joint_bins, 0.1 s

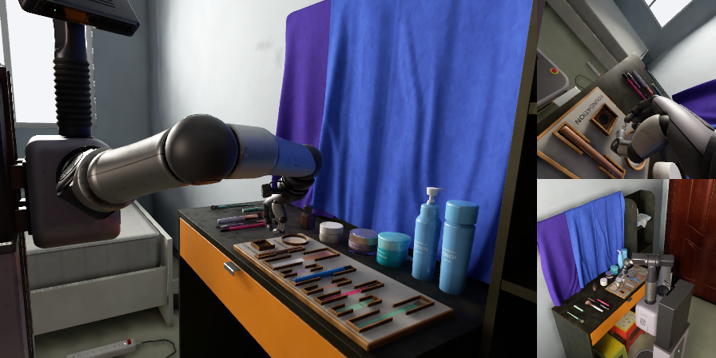R joints 140 66 38 107 -40 -61 -66, 428 -185 796, 0 0 -100, 8 100 0, 7, tips 15 25 91, 15 54 92, 6 37 62, -8 34 55. Torso joints 557. Base. Camera 5 -849 1061, 51 84 -18, 86 -51 3

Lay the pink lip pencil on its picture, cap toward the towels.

122 111 134 129 133 142 135 23 128 128 128 128 128 128 128 128 128 128 128 128 128 128 128 128
